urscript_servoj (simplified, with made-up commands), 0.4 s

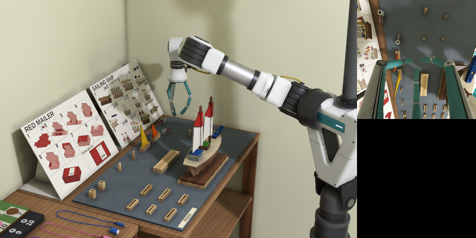R joints 124 31 87 99 66 75 -41, 177 -762 151, 1 2 -100, -6 100 2, 29, tips 0 -21 200, 18 11 200, -18 10 199. Torso joints 307. Base. Camera 1389 1097 1118, -50 -76 -41, -84 55 1
servoj([2.1642, 0.5487, 1.5133, 1.7349, 1.1605, 1.3049, -0.7226])
rq_move(213)
set_thumb([0.000, -0.021, 0.200])
set_index([0.018, 0.011, 0.200])
set_middle([-0.018, 0.010, 0.199])
set_torso([0.307])
set_base([0.000, 0.000, 0.0000])

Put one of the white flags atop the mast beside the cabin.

servoj([2.0753, 0.7965, 1.6786, 1.4040, 1.1897, 1.2207, -0.8017])
set_thumb([0.000, -0.021, 0.199])
set_index([0.018, 0.010, 0.200])
set_base([0.000, 0.000, -0.0001])
